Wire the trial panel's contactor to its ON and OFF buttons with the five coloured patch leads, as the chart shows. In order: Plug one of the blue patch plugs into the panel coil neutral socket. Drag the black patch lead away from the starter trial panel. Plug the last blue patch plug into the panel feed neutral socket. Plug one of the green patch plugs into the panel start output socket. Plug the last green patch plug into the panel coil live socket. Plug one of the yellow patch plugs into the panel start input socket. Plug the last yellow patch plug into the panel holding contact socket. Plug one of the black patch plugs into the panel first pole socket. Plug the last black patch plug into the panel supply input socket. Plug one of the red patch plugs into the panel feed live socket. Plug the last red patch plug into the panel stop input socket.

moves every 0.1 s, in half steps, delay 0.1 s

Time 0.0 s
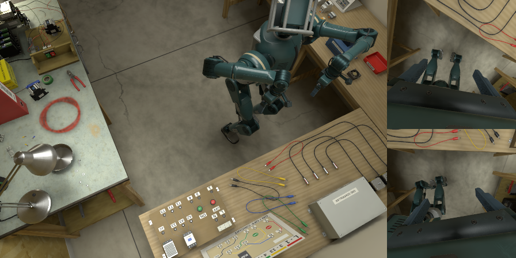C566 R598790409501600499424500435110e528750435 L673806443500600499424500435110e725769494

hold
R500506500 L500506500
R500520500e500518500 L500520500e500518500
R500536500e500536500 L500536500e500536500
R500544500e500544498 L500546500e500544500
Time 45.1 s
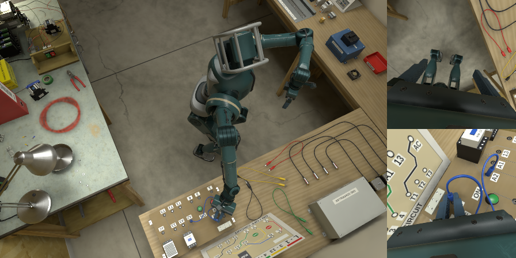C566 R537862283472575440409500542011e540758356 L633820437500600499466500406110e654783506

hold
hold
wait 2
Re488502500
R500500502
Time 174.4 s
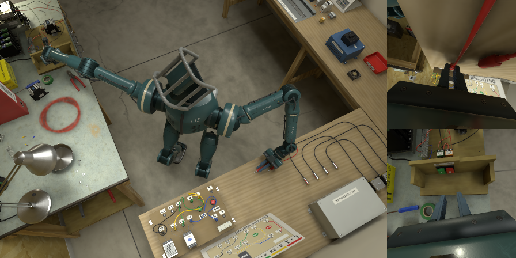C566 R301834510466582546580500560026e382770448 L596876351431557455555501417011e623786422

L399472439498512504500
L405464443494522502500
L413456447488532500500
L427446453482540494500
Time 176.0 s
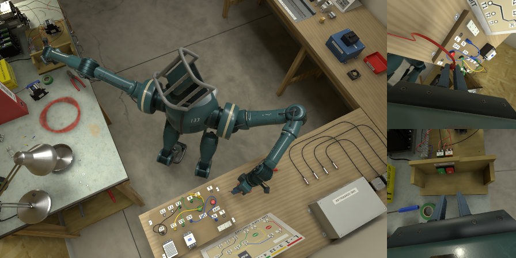C566 R301834510466582546580500560026e382770448 L555836313454586476443451433011e623776389

L479496434467516454500e435424443
L477508434469512452500e419424435
L477520438471510450500e417444427
L481542448477508448500e419466415
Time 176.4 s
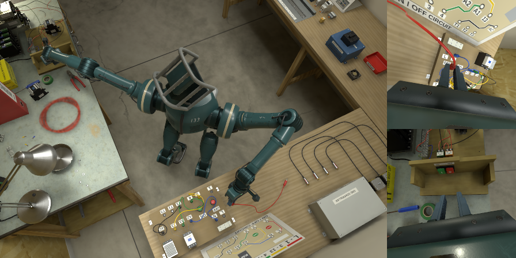C566 R300834510466582546580500560026e382770448 L550836299484589458420463452011e609761375

L486562458485506450500e419490403
L490576472491502454500e431516399
L496580484494500462500e447538405
L500568492496500474500e467544428
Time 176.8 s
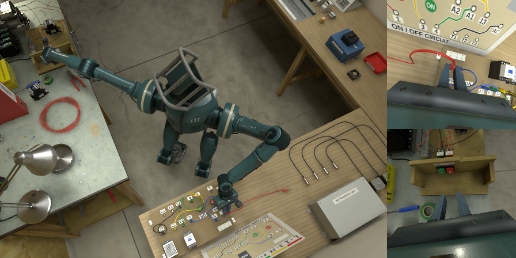C566 R300834510466582546580500560026e382770448 L547851291514585449410490458011e592759354

L500552498498500484500e481540450
L500532500500498490500e492530470
L502516500e502520486
L502506500500500498500e502510494
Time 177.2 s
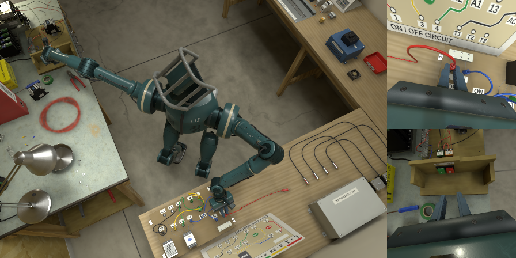C566 R300834510466582546580500560026e382770448 L547861290524582448410500457011e587767342

hold
hold
hold
hold
L496504502e502508496
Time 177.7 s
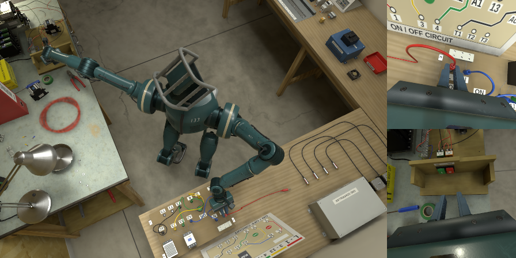C566 R300834510466582546580500560026e382770448 L547861290525582448410500457011e587768341

L494510504e504514492
L496512502e506518490
L498512500e508518490
L500514500e508520492
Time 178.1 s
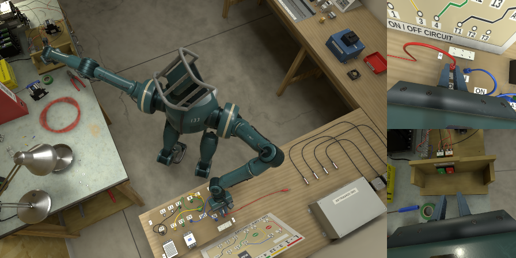C566 R300834510466582546580500560026e382770448 L546863290525582448410500457011e588772339

L500514502e508518492
L500508502e506512496
hold
hold
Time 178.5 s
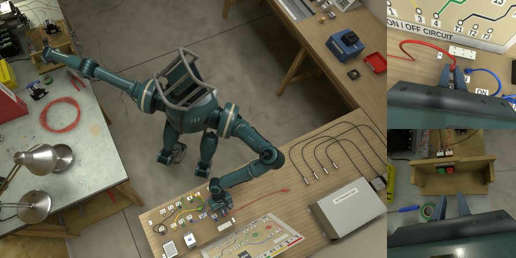C566 R301834510466582546580500560026e382770448 L546865290525581448410500457011e589775338

hold
L500512502
L500524502
L500530502
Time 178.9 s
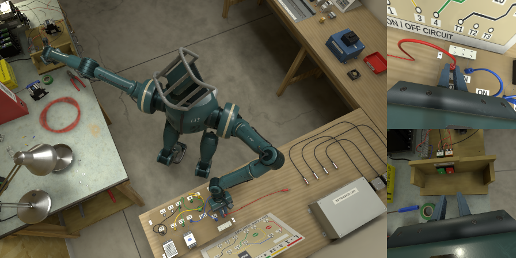C566 R301834510466582546580500560026e382770448 L546866290525581447410500457011e589775338

L500528502
L502524502
L502522502
hold
hold
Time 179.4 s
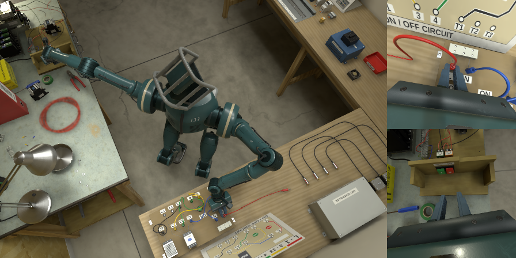C566 R300834511466582546580500560026e382770448 L546868290525580446410500457011e588776337

L502510502
L502500502
L500498502
hold
L500498502
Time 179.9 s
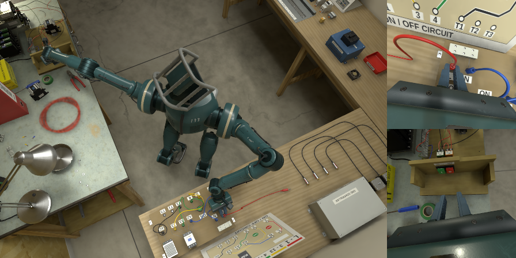C566 R301834510466582546580500559026e382771448 L546868290524582448410500457011e588776337

hold
L500498502500500500515
hold
hold
hold
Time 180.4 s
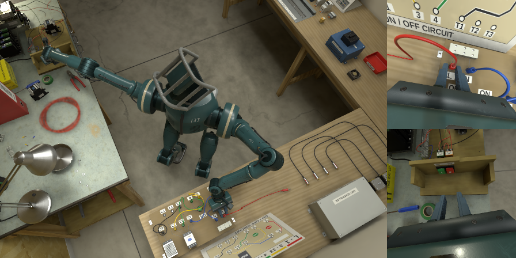C566 R300834510466582546580500560026e382770448 L546868290524582448410500457023e588776337

L500498500
L498488506
L494474514
L488450522e524496516
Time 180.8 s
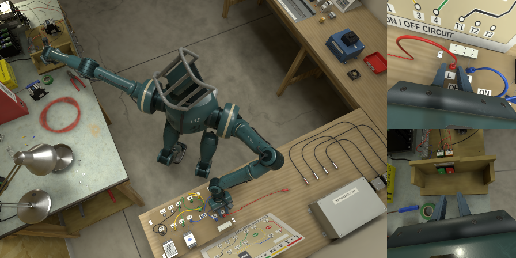C566 R300834510466582546580500560026e382770448 L546866292524582448409500457026e589774339

L484426528e530490526
L486410530e522472536
L486402528
L490412522
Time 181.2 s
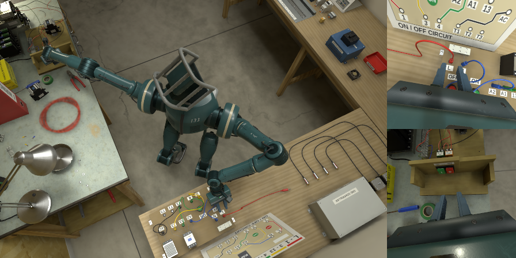C566 R301834510466582546580500560026e382771448 L543851297524582447409500458026e594771344

L494432514
L496458506
L498478502
L498490500
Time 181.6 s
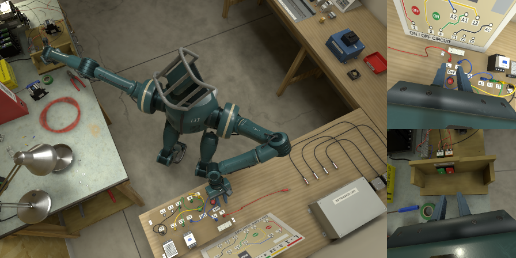C566 R300834510466582546580500560026e382770448 L542836301525582448410500457026e596765350

hold
hold
hold
B500498500
B499492500
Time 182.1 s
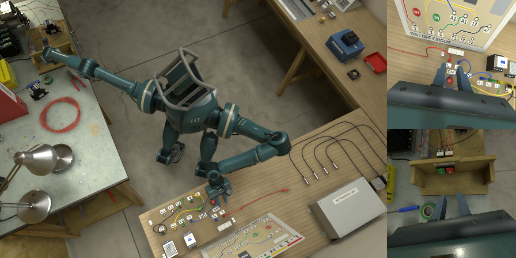C566 R300834510466582546580500560026e382770448 L541834301525582448410500457026e595765351

L500500500 B499485500
B498477500
B498472500
B498470500
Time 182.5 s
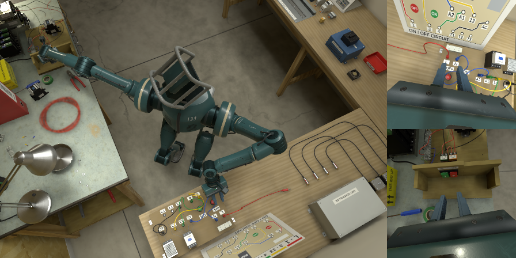C566 R293834513466582546580500560026e373770452 L534835304525582448410500457026e587765355

B498471500
B498474500
B498479500
B499486500
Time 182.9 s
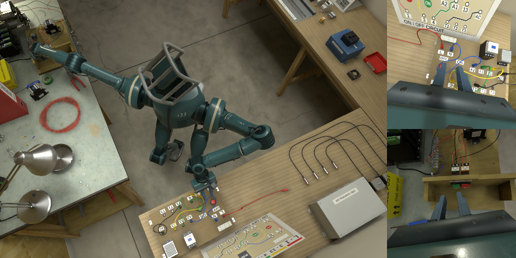C566 R283834518466582546580500560026e365770456 L524834308525581448410500457026e578765358

B500494500
hold
hold
hold
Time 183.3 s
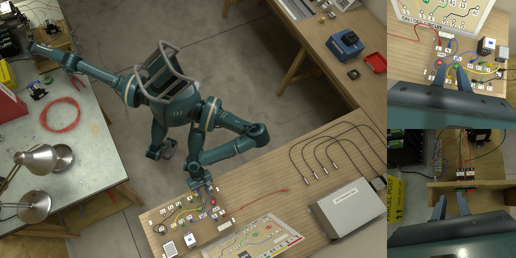C566 R279834519466582546580500559026e361771458 L520835310525581448410500457026e574765360

hold
hold
hold
L506502500500494502500
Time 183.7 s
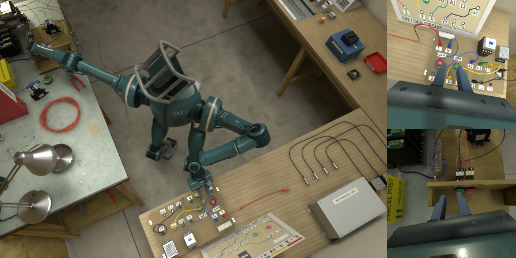C566 R280834519466582546580500560026e361770457 L521835310525582448410500457026e575765360

L514502502498486506500
L526504504496474510500
L538506504494464512500
L546506507492454516500
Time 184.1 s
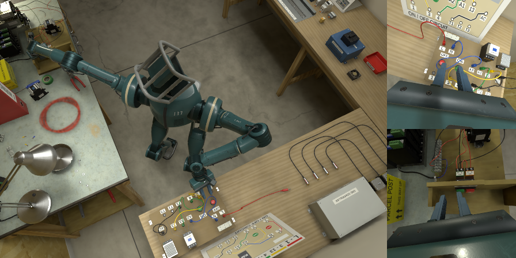C566 R280834519466582546580500560026e361770457 L526835310529582450419493441026e578766361

L552506507490448518500
L554506507490446518500
L554506507488446516500
L554504509486446516500e532526514
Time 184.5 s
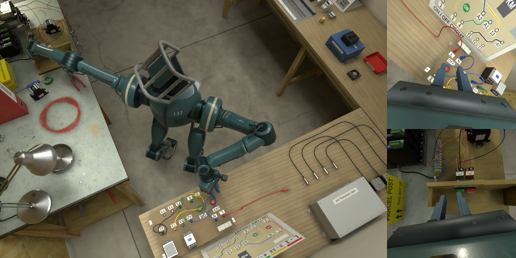C566 R280834519466582546580500560026e361770458 L538837312536583457451477416026e584770364

L554502509486446514500e534530514
L556502507486446514500e530526514
L556502507484446512500e528522516
L554502507482446512500e526524516
